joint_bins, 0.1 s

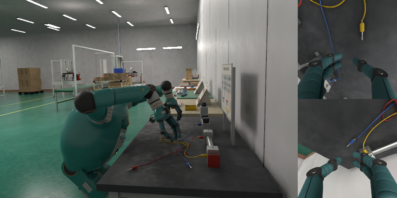R joints 112 112 -66 129 83 -80 -12, 484 -390 138, 48 -19 -86, 48 87 8, 25, tips 0 -22 145, 12 20 146, -12 20 147. L joints 106 79 -51 129 93 -95 47, 458 189 103, 26 -4 -96, -84 48 -25, 24, tips 0 21 146, 12 -20 146, -12 -20 146. Torso joints 345. Base. Camera 558 -1470 438, -17 98 -12, 99 16 -3

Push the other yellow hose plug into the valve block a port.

128 128 128 128 128 128 128 49 128 128 128 128 128 128 128 128 128 129 120 125 124 137 124 151 49 128 128 128 128 128 128 128 128 128 128 128 128 128
